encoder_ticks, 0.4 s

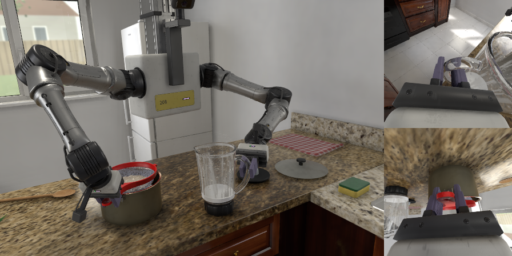R joints -59 125 18 89 141 -67 40, 427 -450 1033, -37 34 -86, -68 -74 0, 26. L joints 73 22 -96 90 23 -12 53, 596 -83 1064, 46 -82 -34, -87 -49 -1, 19. Torso joints 452. Base. Camera 1131 -660 1408, -79 56 -25, 59 81 -5
1374,3467,2250,3064,3656,1285,2508,26,2877,2300,953,3070,2305,1913,2653,19,452,0,0,2048

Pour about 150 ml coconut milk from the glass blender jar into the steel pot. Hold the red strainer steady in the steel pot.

1372,3468,2251,3063,3656,1286,2507,1,2879,2302,955,3073,2303,1910,2651,0,452,0,0,2048
